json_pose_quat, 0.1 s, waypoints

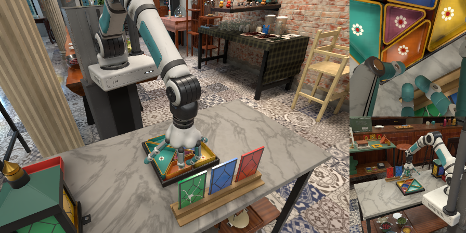R 661 -47 81, -4 0 -100, 98 -19 -4, 22, tips 0 -19 147, 108 -35 133, 11 15 146, -11 15 146, -111 -36 131. Camera 1005 -320 540, -68 49 -55, 60 80 -4
{"arm": {"position": [0.661, -0.047, 0.081], "rotation": [0.014, -0.772, -0.635, 0.014], "gripper": 0.022, "thumb": [0.000, -0.019, 0.147], "index": [0.108, -0.035, 0.133], "middle": [0.011, 0.015, 0.146], "ring": [-0.011, 0.015, 0.146], "little": [-0.111, -0.036, 0.131]}}

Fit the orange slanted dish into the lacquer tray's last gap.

{"arm": {"position": [0.634, -0.095, 0.145], "rotation": [0.015, -0.772, -0.635, 0.015], "gripper": 0.045, "thumb": [0.000, -0.029, 0.147], "index": [0.114, -0.037, 0.128], "middle": [0.018, 0.024, 0.146], "ring": [-0.017, 0.024, 0.146], "little": [-0.113, -0.037, 0.130]}}
